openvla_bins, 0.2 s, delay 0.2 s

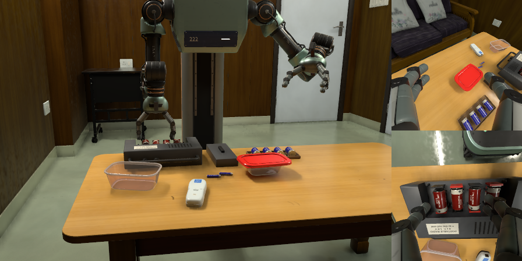R -147 18 1293, -2 97 24, 99 -2 16, 102, tips 0 -60 146, 12 59 147, -12 59 147. L 356 -150 1156, -44 72 -54, -85 -13 52, 106, tips 0 62 145, 12 -61 147, -12 -61 147. Base. Camera 420, 0 -97 -24

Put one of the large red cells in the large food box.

120 127 126 130 130 120 146 128 129 128 128 121 128 128 122 128 128 128 128 128 128 128 215 128 128 128 128 128 128 128 128 128 128 128 128
